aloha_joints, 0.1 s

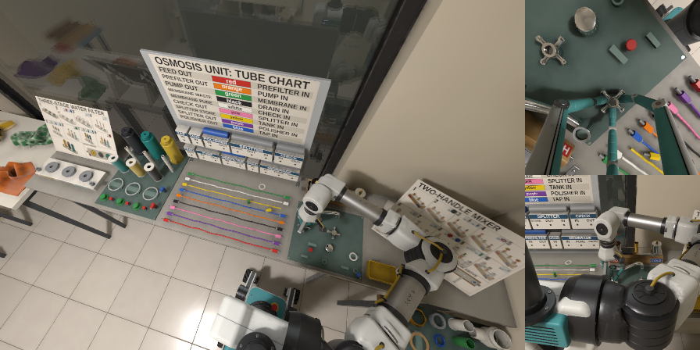R joints 88 34 -89 108 -96 90 144, 445 -44 15, 0 0 -100, -33 94 0, 16, tips 0 -17 199, 16 9 200, -7 4 199. Torso joints 307. Base. Camera 102 18 970, 47 19 -86, 36 -93 0
[1.533, 0.599, -1.548, 1.885, -1.667, 1.563, 2.515, 0.09, 0.000, -0.017, 0.199, 0.016, 0.009, 0.200, -0.007, 0.004, 0.199, 0.307, 0.000, 0.000, 0.000]

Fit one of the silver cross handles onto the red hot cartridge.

[1.551, 0.599, -1.535, 1.887, -1.647, 1.580, 2.515, 0.01, 0.000, -0.012, 0.197, 0.008, 0.004, 0.198, -0.001, 0.001, 0.197, 0.307, 0.000, 0.000, 0.000]
